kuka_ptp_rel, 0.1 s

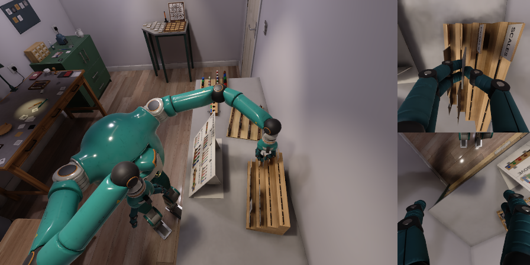R joints 104 57 -51 112 115 -110 -5, 352 -119 366, 0 0 -100, 0 100 0, 126, tips 0 -75 146, 12 74 147, -12 74 147. L joints 96 70 -89 66 -75 82 41, 562 416 188, 2 0 -100, 90 44 2, 0, tips 0 7 144, 12 -7 146, -12 -7 146. Torso joints 478. Base. Camera 686 -172 1041, -45 48 -76, 79 61 -8

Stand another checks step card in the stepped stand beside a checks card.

R: PTP_REL {A1 0.02, A2 -0.01, A3 0.00, A4 0.03, A5 0.02, A6 0.00, A7 0.05}
L: PTP_REL {A1 -0.09, A2 -3.62, A3 0.14, A4 -3.10, A5 0.20, A6 0.30, A7 0.66}
